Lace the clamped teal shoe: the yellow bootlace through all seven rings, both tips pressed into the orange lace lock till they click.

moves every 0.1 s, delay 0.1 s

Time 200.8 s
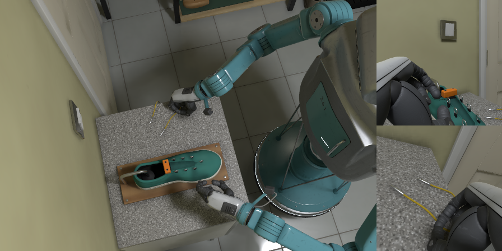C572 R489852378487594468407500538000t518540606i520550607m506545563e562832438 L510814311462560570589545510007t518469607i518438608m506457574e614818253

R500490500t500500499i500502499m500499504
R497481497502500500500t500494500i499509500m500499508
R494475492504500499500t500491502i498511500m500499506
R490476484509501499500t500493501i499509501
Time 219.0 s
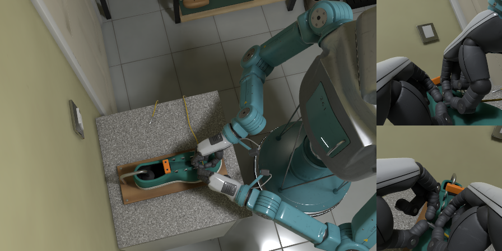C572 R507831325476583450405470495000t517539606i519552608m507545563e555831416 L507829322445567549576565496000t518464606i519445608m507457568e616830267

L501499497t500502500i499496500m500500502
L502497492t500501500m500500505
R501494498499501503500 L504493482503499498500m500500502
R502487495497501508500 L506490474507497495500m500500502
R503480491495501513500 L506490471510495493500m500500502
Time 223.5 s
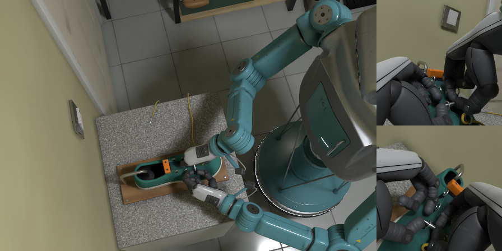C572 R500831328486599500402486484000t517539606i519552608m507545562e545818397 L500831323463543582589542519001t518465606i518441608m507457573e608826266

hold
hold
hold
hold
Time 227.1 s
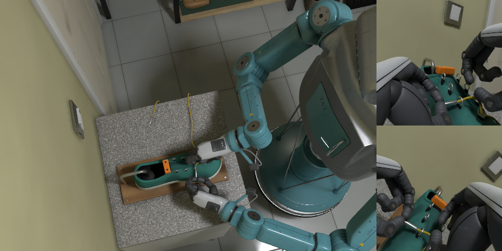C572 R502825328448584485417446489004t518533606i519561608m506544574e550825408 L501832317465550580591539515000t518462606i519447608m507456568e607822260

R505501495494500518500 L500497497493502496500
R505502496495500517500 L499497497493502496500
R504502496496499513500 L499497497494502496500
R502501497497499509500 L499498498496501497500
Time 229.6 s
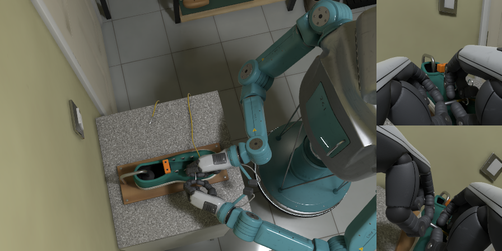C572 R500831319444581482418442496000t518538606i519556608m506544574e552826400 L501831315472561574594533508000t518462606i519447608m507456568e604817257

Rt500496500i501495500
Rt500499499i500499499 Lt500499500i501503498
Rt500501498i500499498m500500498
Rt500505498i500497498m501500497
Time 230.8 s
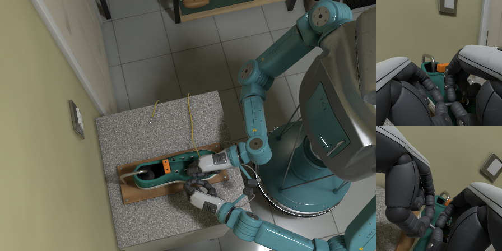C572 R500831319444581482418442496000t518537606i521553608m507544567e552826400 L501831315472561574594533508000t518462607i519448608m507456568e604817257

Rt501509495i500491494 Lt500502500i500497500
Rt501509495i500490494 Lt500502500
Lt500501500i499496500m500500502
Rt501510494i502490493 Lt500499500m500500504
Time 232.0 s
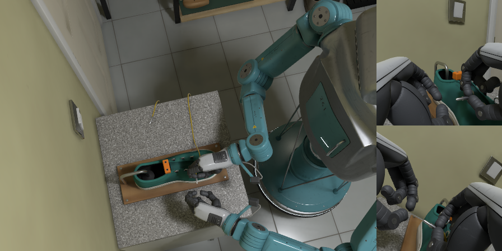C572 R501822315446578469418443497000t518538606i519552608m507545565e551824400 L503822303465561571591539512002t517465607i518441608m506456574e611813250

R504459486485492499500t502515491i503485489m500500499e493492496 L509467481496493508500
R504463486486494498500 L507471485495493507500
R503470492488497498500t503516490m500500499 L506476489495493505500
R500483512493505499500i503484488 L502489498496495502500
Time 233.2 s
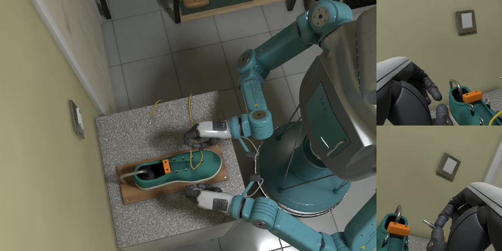C572 R495814340433571478426437522000t518538606i519552608m507545564e551827414 L498814312449571548586546523002t517465607i518441608m506456574e601823267

R488525507504492504500 L490507526
R490516501503486502500 L496506515
R492511499502482501500 L498506509
R493507499501480501500 L499505506
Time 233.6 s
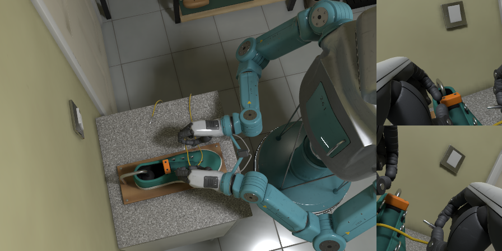C572 R491824343433569474427432508000t518538606i519552608m507545564e550826426 L494817322448573544585546524002t517465607i518441608m506456574e597825275

R494506499500480501500 L499505505
R495505497500481501500e492485529 L499506505
R495505495500483501500 L498507507
R496505494500489500500 L497510509
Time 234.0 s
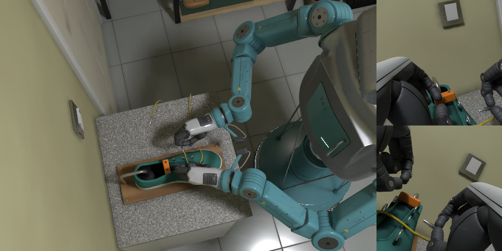C572 R489827342441568457429431487000t518538606i519552608m507545564e548821438 L493819325448573544585546524002t517465607i518441608m506456574e597826277

R498505494 L498511510
R499503494500499500500 L499510508
R500502495 L499507506
L499504503
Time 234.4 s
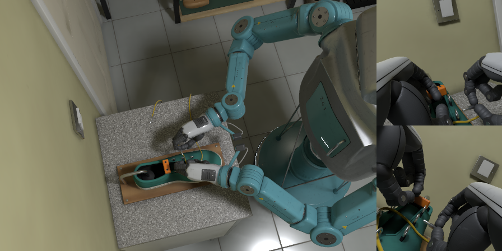C572 R488828339444569453430431482000t518538606i519552608m507545564e547821437 L492823328448573544585546524002t517465607i518441608m506456574e597828280

hold
L500500500
hold
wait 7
R500500498501500500500
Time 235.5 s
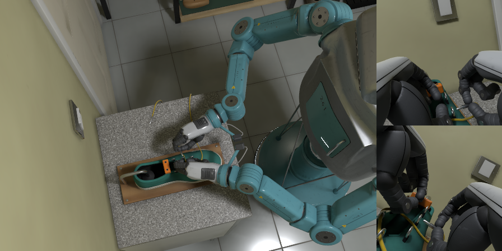C572 R488828339444569453430431482000t518538606i519552608m507545564e547821437 L492824329448573544585546524002t517465607i518441608m506456574e597828280

R500500497
R501500495 L499502500
R501500495 L499505501
R502500495499501500500 L499507502
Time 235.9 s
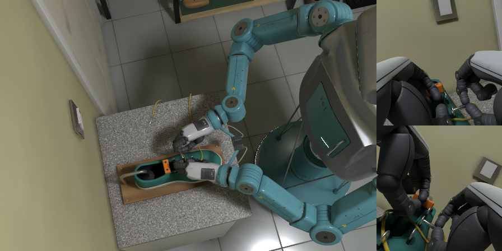C572 R488828337444569454430431482000t518538606i519552608m507545564e547821435 L492825329448573544585546524002t517465607i518441608m506456574e598828281

R502500496 L498508502
R502500495499500499500 L498507502
R502499494498500499500 L499506502
R502499495 L500504502
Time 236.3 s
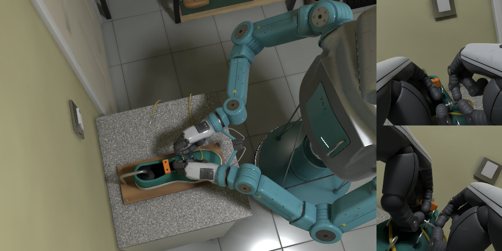C572 R489828335445568453429431484000t518538606i519552608m507545564e547822433 L491828330448573544585546524002t517465607i518441608m506456574e598829282

R501500497499500500500
R500500498 L500501500500500499500
hold
hold
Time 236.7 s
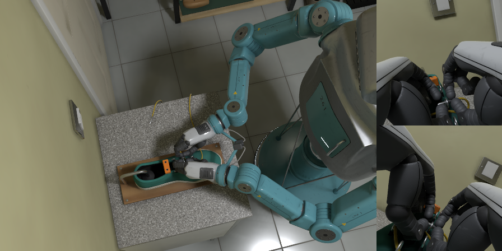C572 R489828334445568452429431484000t518538606i519552608m507545564e548823432 L491828330448573544586546524002t517465607i518441608m506456574e598829282

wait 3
Lt500495500i501505500
hold
Li500505500
Lt500503499i500505499
Lt500501499i500501499
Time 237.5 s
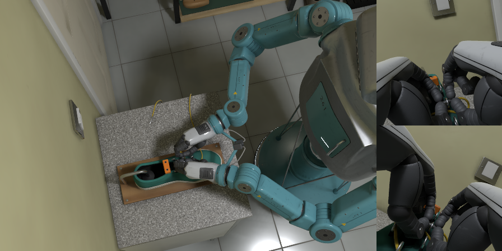C572 R489828334445568452429431484000t518538606i519552608m507545564e548823432 L491828330448573544586546524000t517462607i519446608m506456574e598829282

Lt501498498i501503498m500500499
Lt501495498i501504497m500500497
Lt501495498i501505497
Lm500500497
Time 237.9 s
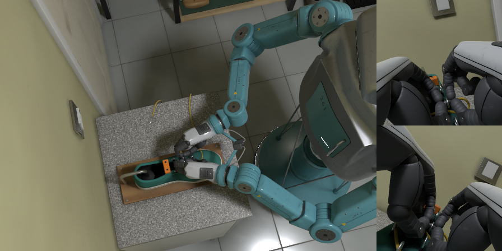C572 R489828334445568452429431484000t518538606i519552608m507545564e548823432 L491828330448573544586546524000t518462606i519447608m506456572e598829282

Lm500500497
R500500500t503513493i503486490m500500499 Lt500496498m500500497
Rt501505498i501494497 Lm500500497
Rt500499500i500501500m500500501 Lm500500497
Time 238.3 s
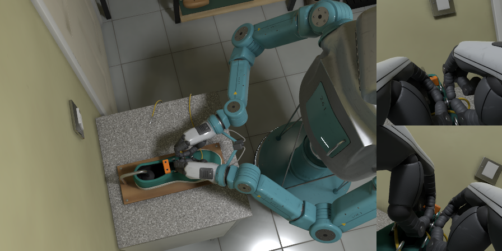C572 R489828334445568452429431484000t518538606i519552608m507545563e548823432 L491828330449573544586546524000t518461606i519447607m506456569e598829282

Rt500499500m500500501
Rt500498500i500502500 Lt500498499i500503499m500500497
Rt500498500i500502500 Lm500500497
hold
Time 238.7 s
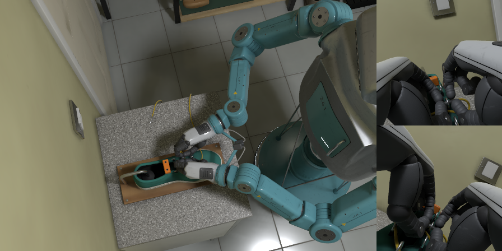C572 R489828334445568452429431484000t518536606i519554608m507545564e548823432 L491828330449573544586546524000t518462606i519447608m506455565e598829282

Lt500497499
hold
R501500501 Lt500498500i500502499m500500501
R502500502 L501499499500500499500t500498499m500500502
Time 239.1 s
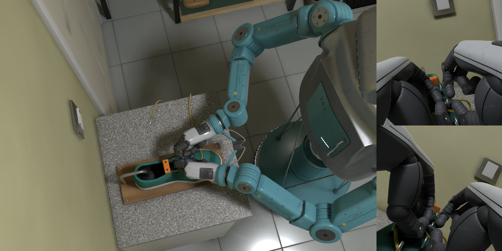C572 R489828334445568452429431484000t518535606i519555608m507545564e548823432 L491828330449573544586546524000t518461606i519447608m506456564e598829282

R503499504 L502498496499499495500m500500503
R503496506t500499500i499504500m500499503 L502497492497498492500
R503493506496500501500t500498500i499505500m500499505 L502497491496498490500t500497499i500503498m500500501
R504491504492500502500t500499500m500500506 L502496492496498490500i501504498e488488492
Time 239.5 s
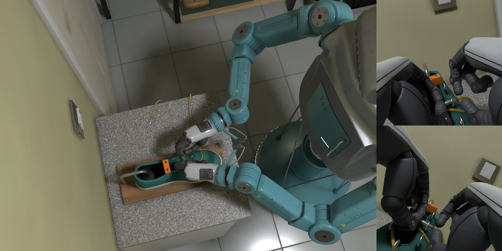C572 R491826336444567451430430486002t518534606i519558608m507544567e549823435 L492828327455580541589538524000t518461606i519447608m506456567e595826280

R506491501488499504500m500500506 L504493492494498493500t500498499i500503498
R508491497486499505500m500500505e512510501 L505491491491497495500
R508493495487499504500 L504492492491496497500m500500501
R506495495491500503500 L502494494493497498500
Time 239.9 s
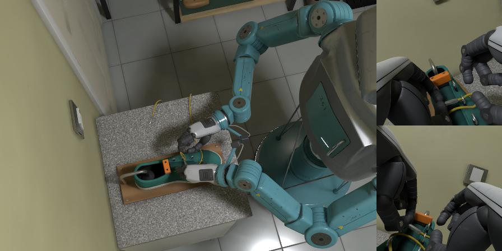C572 R493822335442554439434425498003t518534606i518560608m507543573e553827436 L494825323460587530591533525000t518461606i519447608m506456567e591822278

R503498497495500502500 L501497497
R501500499
Rm500500501
hold
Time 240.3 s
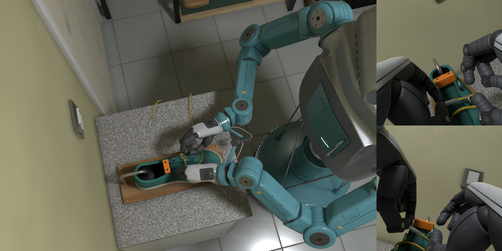C572 R494822334441550437435424501003t518534606i518560608m507543574e555828435 L494824322461588527591533525000t518461606i519447608m506456567e591822278

hold
R499500497502500497500
R498500493504500493500
R497501489507500488500
R497503486509500485500
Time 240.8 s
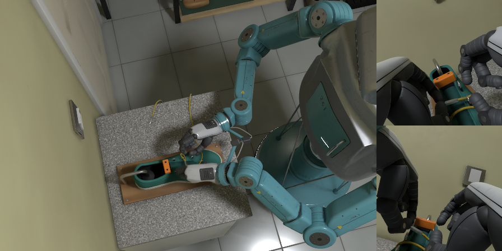C572 R494822332444556439430429498003t518534606i518560608m507543574e551826432 L494824323461588527591533525000t518461606i519447608m506456567e591822278

R497505486508500488500
R497506488505500493500
R497506493
R498504496500500499500
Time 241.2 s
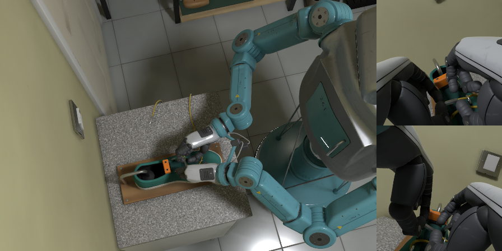C572 R493825327453569445420440492003t518534606i518560608m507543574e548824426 L494824322461588527591533525000t518461606i519447608m506456567e591822278

R498503498
hold
hold
Rt500502500i500497499
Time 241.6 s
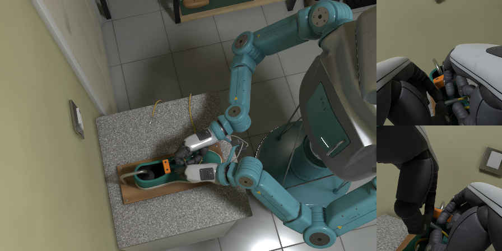C572 R492826326454569445420440492003t518534606i518560608m507543574e548824425 L494824323461588527591533525000t518461606i519447608m506456567e591822278

Rt500504500i500495500
Rt500504500i501495500
Ri501495500
Rt500497500
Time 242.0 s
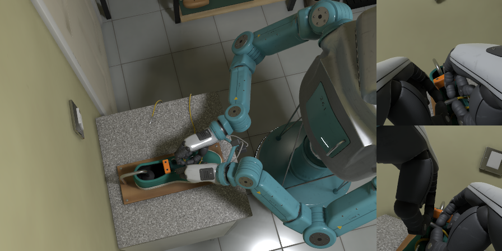C572 R492826326454569445420440493000t518537607i519555608m507543574e548824425 L494824322461588527591533525000t518461606i519447608m506456567e591822278

Rt500500498i500497498m500500499
Rt501505496i501495496m500500497
Rt501508496i501494496
Rm500500497
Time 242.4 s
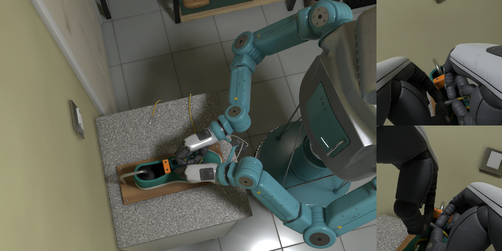C572 R492826326454569445420440493000t518537605i519553607m507544572e548824425 L494824323461588527591533525000t518462606i519448608m506456567e591822278

Rt500507497i501493496m500500497
Rm500500497
Rm500500497
Rt501507497m500500497
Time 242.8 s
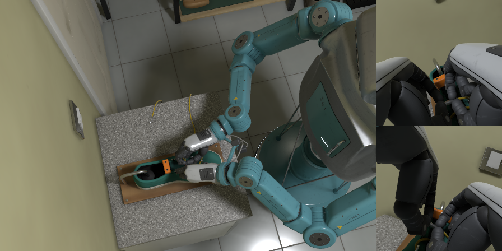C572 R492826326454569445420440493000t518538605i519552607m507544568e548824425 L494824322461588527591533525000t518462606i519448608m506456567e591822278

Rt501509496i502492496m500500497 Li500502499
Rt502514492i503487492m500500497 Lt500499500i500501500
Rt502516491i503486491m500500497 Lt500501500i500499500
Rt502517490i503485490m500501498 Lt500502500
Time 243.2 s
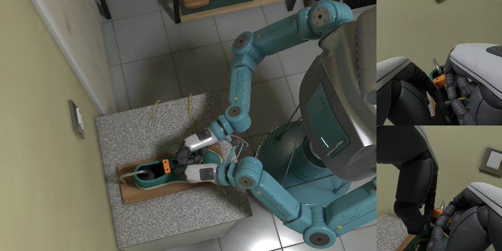C572 R492826326454569445420440493000t518538605i519552607m507544565e548824425 L494824322461588527591533525000t518462606i519447608m506456567e591822278

Rm500501498 Lt500503500i500498500
Lt500502500i499496500m500500502
Ri503484489 Lt501500500m500501503
Lt500499500m500501504
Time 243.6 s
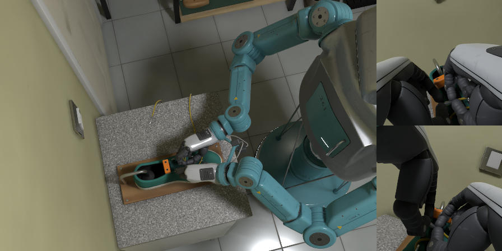C572 R492826326454569445420440493000t517538606i519552607m507545563e548824425 L494824323461588527591533525000t518464606i518444608m506456569e591822278

Lt500501500i500498500m500501503
L502498496m500500502
R500499500 L504496490m500500502
R501494497500501499500 L505492481503502502500
R501488494499502499500e495496492 L505489475506504505500m500499502
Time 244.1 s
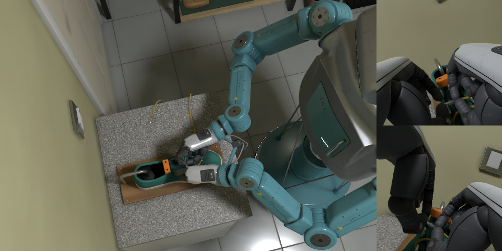C572 R492825326454569445420441493000t517538606i519552607m507545563e547824425 L495823320461588527591533524000t518465606i518442608m506457573e593821275

R502481491498503498500e493495487 L504490473510506508500
R502477489497503498500e494495483 L503492476513508509500
R502477489497503497500e495495481 L502494480514509510500
R502479490498503498500 L501495484514509511500
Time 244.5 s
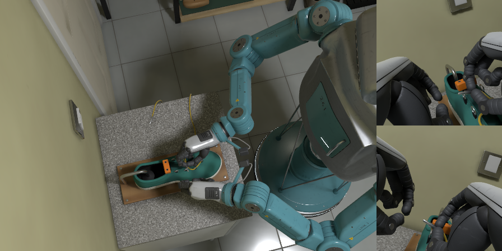C572 R493817322453569444418443498000t517538606i519552607m507545563e545822418 L497818310455577544589540521001t518465606i518442608m506456574e602822265

R501484493499502499500 L500496489513509513500
R500488496501502499500 L500497494512509514500
R498493501506504501500 L497498502509509515500
R495495504512506502500 L493497509507508515500e494480482
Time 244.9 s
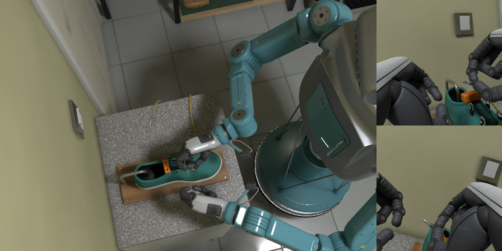C572 R493811320453570446417445501000t517538606i519551608m507545563e543820413 L497816307449559563583553518001t518465606i518442608m506456574e607819258

R494498505513506503500 L491496515505507514500e484464476
R494499505512505502500 L492500508503504510500e480452474
R495500505510504502500 L493502501502502508500e480454481
R495500505510504502500 L493502500502502508500e479464491
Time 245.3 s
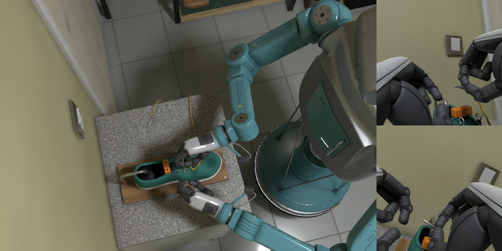C572 R490811323446576463419442497000t517538606i519551608m507545563e541817409 L493815311445546570574566515001t518465606i518442608m506456574e600803249

R493505508513505502500 L492502506503506512500
R490510510516507503500 L489504509504508515500
R490517511516507503500e497494496 L488505510504509515500
R492522510514506503500e499497499 L489506511504508513500
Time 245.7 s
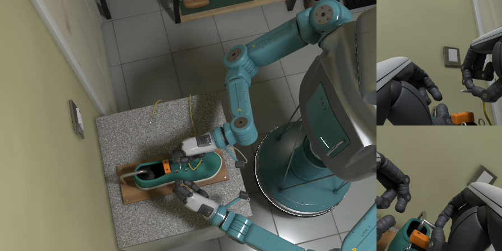C572 R487814327441579483421439492000t517538606i519551608m507545563e539814407 L489816313444532576562578513001t518465606i518441608m506456574e589797254

R495522506 L492509511
R498518501503501500500 L495511511501501502500
R500512498 L498510507
R501507497 L500508505
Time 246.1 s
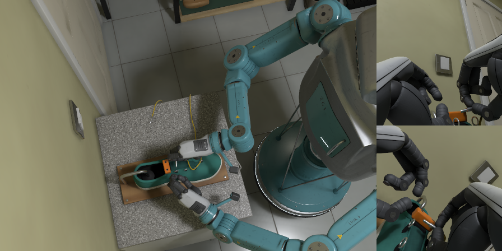C572 R485822330439579494421439489000t517538606i519551608m507545563e540815407 L486819318446525580555583512001t518465606i518441608m506456574e584800261

hold
hold
hold
R500501499
R500502498
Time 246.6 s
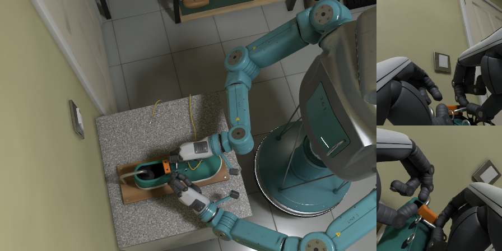C572 R485823329439579493421439489000t517538606i519551608m507545563e541816407 L486820319446525580555583512001t518465606i518441608m506456574e584801262

R500503496 L500501500
R500503495 L499502501
R500502496500500501500 L499504502
R500501497499500502500 L499506502
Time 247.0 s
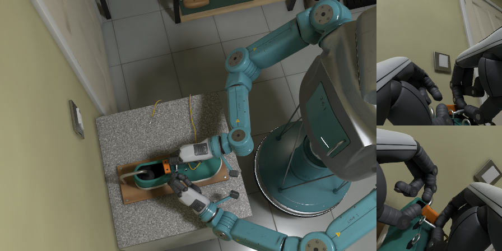C572 R485824327439579493421439489000t517538606i519551608m507545563e541816405 L486821319446525580555583512001t518465606i518441608m506456574e584801263

R501501497499500503500 L499507502
R501501496499499504500 L499506503
R501501495499499504500 L499505503
R500501495499499505500 L500504502
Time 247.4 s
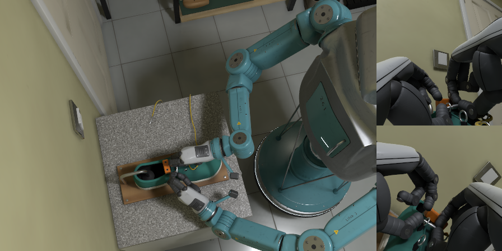C572 R485825326436576492425435490000t517538606i519551608m507545563e542817405 L485824320446525580555583512001t518465606i518441608m506456574e583803265

R500501495499500504500 L500503501
R500501496499500503500 L500502501
hold
hold
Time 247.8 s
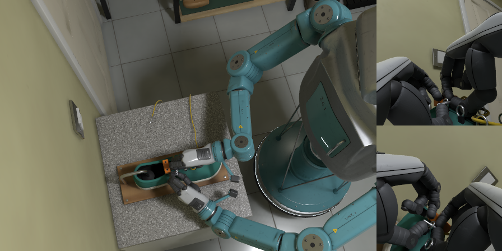C572 R485825324432573491428431490000t517538606i519551608m507545563e542817404 L485825320446525580555583512001t518465606i518441608m506456574e583803265

hold
Lt500496500i500505500
hold
Li501506499
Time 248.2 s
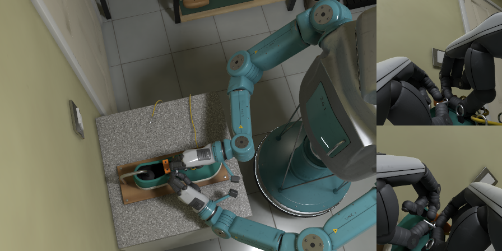C572 R485825324432573491428431490000t517538606i519552608m507545563e542817404 L485825320446525580555583512000t518462606i519445608m506456574e583803265

Lt500501500i500501499
Lt500499498i500502498m500500498
Lt501498498i501502498m500500497
Lt500499499i500501499m500500497
Lt500499500m500500497
Lm500500497
Lm500500497
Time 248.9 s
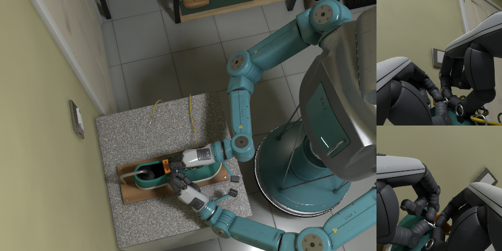C572 R485825324432573491428431490000t517538606i519552608m507545563e542817404 L485825321446525580555583512000t518462606i519446607m507456569e583803265

hold
Rt503516490i503486490m500500501
Rt501509495i501493495m500499505
Rt501501499i500502499m500498508
Rt500498500i499506500m499499506
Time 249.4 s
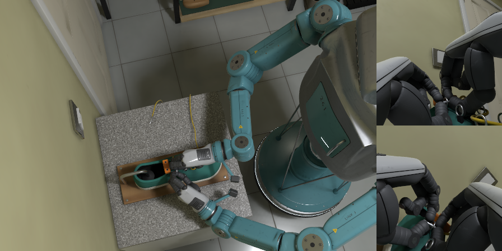C572 R485825324432573491428431490000t517538606i519553608m507543567e542817404 L485825321446525580555583512000t518462606i519446607m507456568e583803265

hold
Rt500498501i499504501m500500502 Li500502499
Ri500501500m500500502 L500500499i500502500
R502500501m500500502 L500500498500500501500
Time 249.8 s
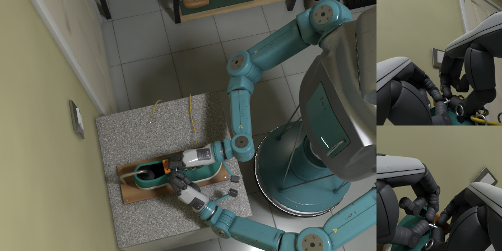C572 R485825324432573491428431490000t517537606i518558608m506543571e542817404 L485825320446525580555583512000t518462606i519447607m507456568e583803265

R503499502m500500502 L500500496t500499499
R505497503m500500502 L501501493499500502500t500498499
R505493503498500498500t500497500i499503500 L501501491499499503500
R504490503495499495500m500501501 L501501490499499503500i500502499
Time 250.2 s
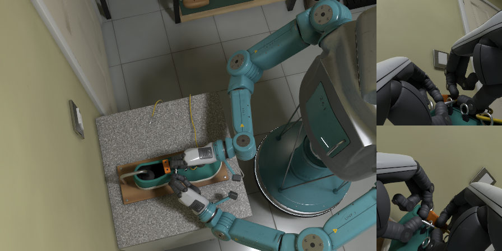C572 R487823325433573490427432491000t517536607i518558608m506543573e542817405 L485825318444524580553584511000t518462606i519447608m507456568e583803265

R503490501492498491500i500502500e496497506 L500500490497499503500m500500499
R502492499489497489500 L500499490493498503500
R500494497489497488500 L501496492489496504500t500498499
R500497496489498488500 L502494494485495504500t500498499i500502499m500500499
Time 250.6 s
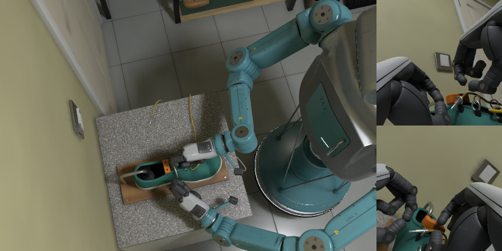C572 R488820324445580477418442497004t517534606i518560608m506544574e542817407 L486825314441528575548588505000t518461605i519448607m507456567e585802262

R500498495491498491500 L502493495485495503500t500497499i500503499m500500498
R500500496495499495500 L501496497491497502500m500499498
Lt501496498i501504498m500499498
Lm500499498
